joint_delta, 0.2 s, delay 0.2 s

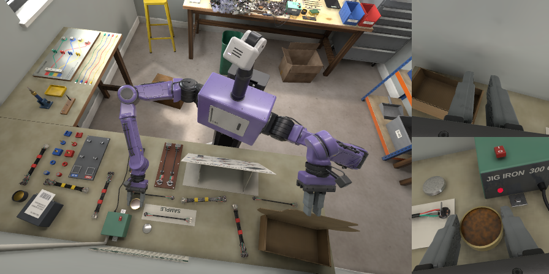R joints 98 59 55 102 15 24 73, 639 -253 32, 77 27 -57, 32 -95 0, 52. L joints 150 82 82 127 30 131 11, 423 385 439, 72 34 -60, 42 -91 0, 20. Torso joints 744. Base. Camera 656 87 1057, -45 -16 -88, -43 90 6

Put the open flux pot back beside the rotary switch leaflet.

R697566400627644553368490 L501500500501500501499500 B500500500
